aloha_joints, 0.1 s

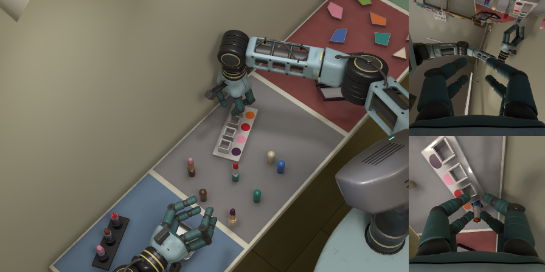R joints 74 30 -73 61 74 -91 34, 595 -227 855, 0 0 -100, 100 -8 0, 20, tips 19 -18 131, 19 18 131, -19 13 130, -19 -13 130. L joints 34 69 -55 111 -15 52 1, 404 99 978, 0 -100 0, 97 0 -26, 31, tips 19 24 131, 19 -24 131, -19 -24 131, -19 24 131. Torso joints 650. Base. Camera -62 527 2288, 38 -37 -85, -74 -67 -4
[0.599, 1.199, -0.967, 1.932, -0.263, 0.913, 0.024, 0.28, 0.019, 0.024, 0.131, 0.019, -0.024, 0.131, -0.019, -0.024, 0.131, -0.019, 0.024, 0.131, 1.300, 0.522, -1.276, 1.062, 1.287, -1.593, 0.585, 0.18, 0.019, -0.018, 0.131, 0.019, 0.018, 0.131, -0.019, 0.013, 0.130, -0.019, -0.013, 0.130, 0.650, 0.000, 0.000, 0.000]

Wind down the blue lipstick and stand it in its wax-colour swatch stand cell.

[0.598, 1.199, -0.967, 1.932, -0.263, 0.913, 0.023, 0.28, 0.019, 0.023, 0.131, 0.019, -0.024, 0.131, -0.019, -0.024, 0.131, -0.019, 0.024, 0.131, 1.291, 0.517, -1.278, 1.054, 1.282, -1.582, 0.584, 0.19, 0.019, -0.019, 0.131, 0.019, 0.018, 0.131, -0.019, -0.002, 0.123, -0.019, 0.002, 0.123, 0.650, 0.000, 0.000, 0.000]
